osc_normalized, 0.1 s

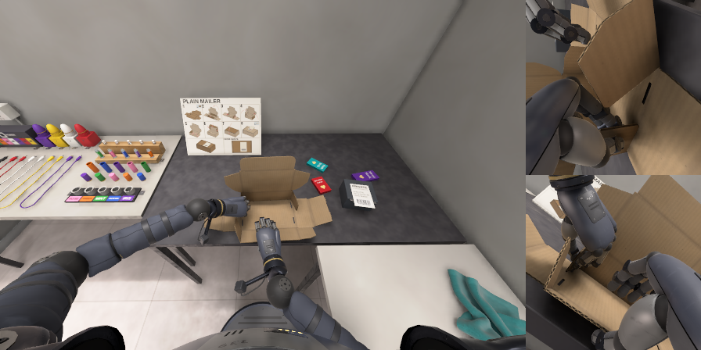R 402 9 46, 61 12 -79, 77 15 62, 50, tips 15 14 125, 21 79 126, 4 79 125, -12 79 122, -27 82 109. L 520 89 30, 65 -6 -75, 11 99 1, 0, tips 11 -38 124, 21 -50 126, 5 -49 124, -12 -48 121, -27 -49 110. Base. Head 0 48. Camera 125 -1 672, 67 0 -74, 0 -100 0

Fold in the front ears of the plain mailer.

[0.039, -0.001, 0.052, 0.000, 0.027, 0.000, -0.05, 0.000, 0.000, 0.000, 0.000, 0.000, 0.000, 0.000, 0.000, 0.000, 0.000, 0.000, 0.000, 0.000, 0.000, 0.000, 0.000, 0.000, 0.000, 0.000, 0.000, 0.000, 1.00, 0.000, 0.000, 0.000, 0.000, 0.000, 0.000, 0.000, 0.000, 0.000, 0.000, 0.000, 0.000, 0.000, 0.000, 0.000, 0.000, 0.000, 0.000, 0.000, 0.000]
